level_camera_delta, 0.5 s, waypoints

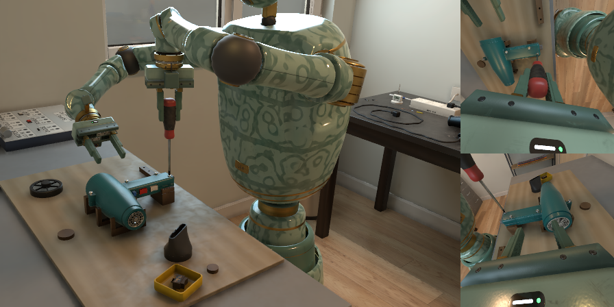R -295 466 1115, 56 42 -71, -78 -1 -62, 56. L -136 343 1086, 0 100 -3, 96 1 26, 29. Base. Camera 586, 1 37 93, 100 -4 0

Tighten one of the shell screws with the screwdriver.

R500500500 L498505499501638497472 B500500500
